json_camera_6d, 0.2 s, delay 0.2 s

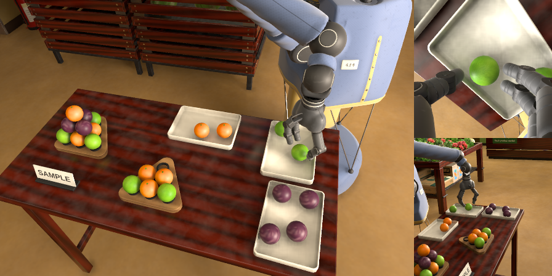R 304 25 998, 6 68 73, -45 -63 63, 59, tips 0 -42 177, 15 40 178, -15 40 178. Base. Camera 833, -6 -68 -73
{"arm": {"position": [0.304, 0.025, 0.998], "rotation": [-0.889, 0.371, -0.269, -0.454, -0.631, 0.629], "gripper": 0.059, "thumb": [0.000, -0.042, 0.177], "index": [0.015, 0.040, 0.178], "middle": [-0.015, 0.040, 0.178]}, "base": [0.000, 0.000, 0.000]}

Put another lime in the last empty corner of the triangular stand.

{"arm": {"position": [0.305, 0.039, 1.014], "rotation": [-0.889, 0.371, -0.269, -0.454, -0.630, 0.631], "gripper": 0.043, "thumb": [0.000, -0.033, 0.177], "index": [0.015, 0.032, 0.178], "middle": [-0.015, 0.031, 0.178]}, "base": [0.000, 0.000, 0.000]}
